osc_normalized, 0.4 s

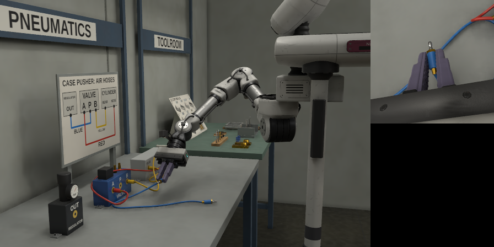R 616 143 88, 11 77 -62, 99 -14 -1, 13. Base. Camera 131 1395 468, 30 -94 -14, -95 -30 -1

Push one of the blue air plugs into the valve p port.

[0.090, 0.009, -0.001, 0.003, 0.006, -0.388, 1.00, 0.000, 0.000, 0.000]
